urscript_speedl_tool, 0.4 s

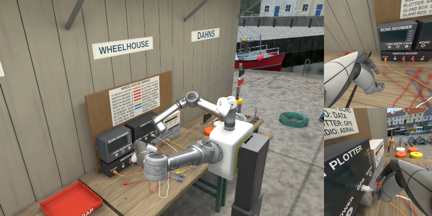R -67 956 1732, -49 76 43, 66 0 75, 16, tips 15 28 134, 17 74 135, 7 47 80, -11 43 71. L -167 916 1250, 12 91 41, 96 -1 -26, 16, tips 15 -28 134, 16 -74 136, 6 -47 80, -11 -43 71. Base. Camera 1168, -1 38 92, 100 3 0

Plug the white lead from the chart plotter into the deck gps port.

speedl(in_tool([-0.111, 0.120, -0.120, -0.29, 0.00, 0.35]), a=5) # right
rq_move(215) # right
set_thumb([0.000, 0.000, 0.000]) # right
set_index([0.000, 0.000, 0.000]) # right
set_middle([0.000, 0.000, 0.000]) # right
set_ring([0.000, 0.000, 0.000]) # right
speedl(in_tool([0.000, 0.001, 0.000, 0.00, 0.00, 0.00]), a=5) # left
rq_move(216) # left
set_thumb([0.000, 0.000, 0.000]) # left
set_index([0.000, 0.000, 0.000]) # left
set_middle([0.000, 0.000, 0.000]) # left
set_ring([0.000, 0.000, 0.000]) # left
set_base([0.000, 0.000, 0.000])
